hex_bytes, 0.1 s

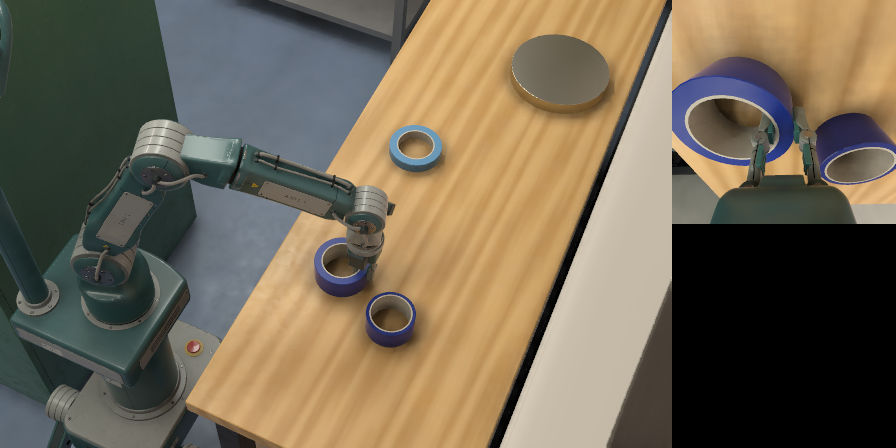R 64 1535 961, 1 100 0, 91 -1 -42, 15. Base. Camera 1570, 1 82 57, 100 -1 0

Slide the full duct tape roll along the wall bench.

8008008008008008006CF800800800
